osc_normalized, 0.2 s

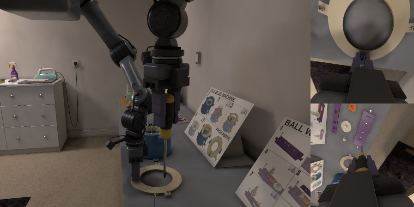R 313 -313 322, 0 0 -100, -84 -54 0, 30. L 263 -39 28, 0 0 -100, 0 -100 0, 15. Base. Camera 207 -793 473, 16 96 -23, 99 -17 1

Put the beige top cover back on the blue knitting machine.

[0.000, 0.000, 0.000, 0.000, 0.000, 0.000, 1.00, 0.000, 0.000, 0.000, 0.000, 0.000, 0.000, 0.99, 0.000, 0.000, 0.000]
